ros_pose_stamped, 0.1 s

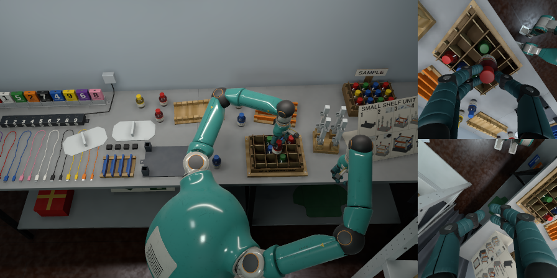R 529 -139 312, -1 -1 -100, -27 96 -1, 8, tips 0 -13 145, 12 11 146, -12 12 146. L 486 192 183, -1 0 -100, -96 -27 1, 17, tips 0 19 145, 12 -16 147, -12 -15 147. Base. Camera -169 -494 1551, 24 52 -82, 88 -48 -5
right_pose: {position: {x: 0.5287, y: -0.1388, z: 0.3116}, orientation: {x: 0.136, y: -0.991, z: 0.005, w: 0.004}}
right_gripper: {position: 0.0078}
right_thumb: {thumb_x: 0.0000, thumb_y: -0.0130, thumb_z: 0.1452}
right_index: {index_x: 0.0115, index_y: 0.0115, index_z: 0.1460}
right_middle: {middle_x: -0.0115, middle_y: 0.0124, middle_z: 0.1465}
left_pose: {position: {x: 0.4858, y: 0.1916, z: 0.1832}, orientation: {x: 0.798, y: -0.603, z: -0.006, w: 0.002}}
left_gripper: {position: 0.0171}
left_thumb: {thumb_x: 0.0000, thumb_y: 0.0190, thumb_z: 0.1453}
left_index: {index_x: 0.0115, index_y: -0.0157, index_z: 0.1466}
left_middle: {middle_x: -0.0115, middle_y: -0.0148, middle_z: 0.1466}
base: {forward: 0.0000, left: 0.0000, turn_left: 0.000}

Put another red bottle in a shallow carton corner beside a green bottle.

right_pose: {position: {x: 0.5287, y: -0.1388, z: 0.3113}, orientation: {x: 0.136, y: -0.991, z: 0.004, w: 0.004}}
right_thumb: {thumb_x: 0.0000, thumb_y: -0.0122, thumb_z: 0.1452}
right_index: {index_x: 0.0115, index_y: 0.0108, index_z: 0.1459}
right_middle: {middle_x: -0.0115, middle_y: 0.0116, middle_z: 0.1464}
left_pose: {position: {x: 0.5229, y: 0.1603, z: 0.1821}, orientation: {x: 0.797, y: -0.603, z: -0.002, w: 0.000}}
left_gripper: {position: 0.0025}
left_thumb: {thumb_x: 0.0000, thumb_y: 0.0098, thumb_z: 0.1422}
left_index: {index_x: 0.0115, index_y: -0.0073, index_z: 0.1439}
left_middle: {middle_x: -0.0115, middle_y: -0.0085, middle_z: 0.1443}
base: {forward: 0.0001, left: -0.0002, turn_left: 0.000}
